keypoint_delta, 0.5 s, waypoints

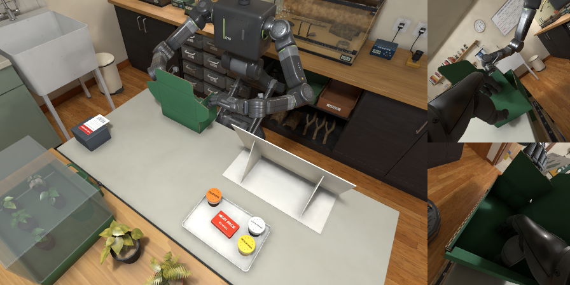R -168 843 970, 0 100 -1, 78 0 -63, 62, tips 15 9 124, 21 86 126, 4 85 125, -12 86 122, -28 88 109. L 27 755 889, -48 83 28, 68 56 -48, 46, tips 15 -16 124, 21 -77 125, 4 -77 125, -13 -78 122, -28 -80 109. Base. Camera 1660, 1 75 67, 100 -1 0

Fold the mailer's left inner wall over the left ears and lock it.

R501511501495499506502501501t500501500i499501499m499505502r500500500l500500500 L453499519528508494513515499t500500500i500498501m499498500r501499500l500499500 B500500500
